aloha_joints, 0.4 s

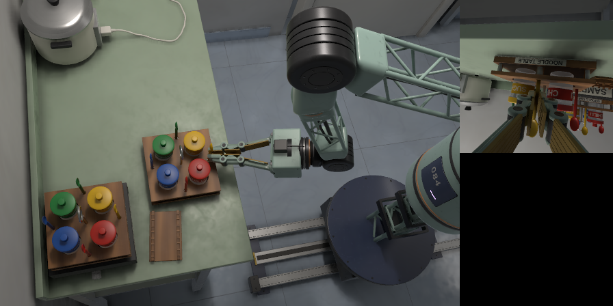R joints 14 70 139 1 -102 0, 771 -189 88, 93 -25 -28, 26 97 0, 6. Torso joints 257. Camera 966 273 1267, -18 -36 -92, -97 20 12
[0.240, 1.214, 2.422, 0.021, -1.777, 0.006, 0.04, 0.257]

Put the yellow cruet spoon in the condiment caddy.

[0.240, 1.227, 2.413, 0.021, -1.781, 0.006, 0.02, 0.257]
